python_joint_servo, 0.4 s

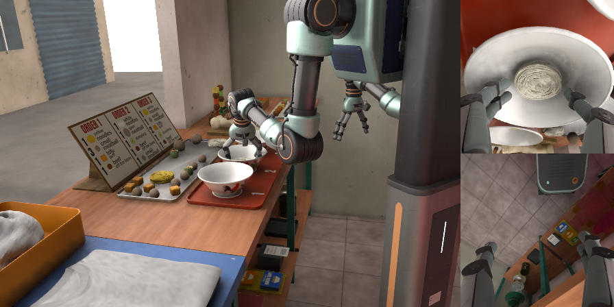R joints -2 -4 117 -4 -114 -92, 389 -223 917, 0 0 -100, 0 100 0, 126, tips 0 -75 146, 12 74 147, -12 74 147. L joints -3 4 111 12 -89 -113, 466 221 896, 31 -15 -94, 43 90 0, 83, tips 0 51 146, 12 -50 147, -12 -49 147. Torso joints 821. Base. Camera -708 861 1380, 84 -42 -33, -47 -88 -5
right.servo_j([-0.039, -0.069, 2.034, -0.075, -1.995, -1.605])
right.gripper.move(0.126)
right.move_thumb(0.000, -0.075, 0.146)
right.move_index(0.012, 0.074, 0.147)
right.move_middle(-0.012, 0.074, 0.147)
left.servo_j([-0.056, 0.073, 1.934, 0.214, -1.555, -1.969])
left.gripper.move(0.083)
left.move_thumb(0.000, 0.051, 0.146)
left.move_index(0.012, -0.050, 0.147)
left.move_middle(-0.012, -0.049, 0.147)
torso.move(0.821)
base.move(0.000, 0.000, 0.000)

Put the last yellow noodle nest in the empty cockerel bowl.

right.servo_j([-0.038, -0.072, 2.033, -0.079, -1.995, -1.606])
left.servo_j([0.017, 0.225, 1.983, 0.358, -1.672, -1.862])
left.gripper.move(0.097)
left.move_thumb(0.000, 0.058, 0.146)
left.move_index(0.012, -0.057, 0.147)
left.move_middle(-0.012, -0.056, 0.147)
